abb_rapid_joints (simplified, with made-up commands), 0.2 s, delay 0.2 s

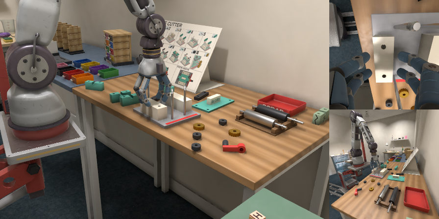R joints 3 16 136 0 27 -11, 664 -22 894, 1 0 -100, 99 13 1, 51, tips 19 -33 146, 18 33 146, -18 33 146, -18 -33 146. Torso joints 383. Base. Camera 182 -938 1279, 46 80 -38, 87 -50 0
MoveAbsJ [3.3,16.3,135.7,-0.1,27.2,-10.6], v10, fine, tool0;
g_MoveTo 50.7;
Set_thumb [18.8,-33.4,146.5];
Set_index [18.4,33.3,146.4];
Set_middle [-18.4,33.4,146.5];
Set_ring [-18.4,-33.0,146.4];
Set_torso [382.8];
Set_base [0.0,0.0,0.0];

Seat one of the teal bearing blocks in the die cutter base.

MoveAbsJ [-1.1,10.8,128.9,-0.1,39.6,-6.1], v300, fine, tool0;
g_MoveTo 51.1;
Set_thumb [18.8,-33.6,146.5];
Set_index [18.4,33.9,147.0];
Set_middle [-18.4,33.3,146.5];
Set_ring [-18.4,-32.9,146.4];
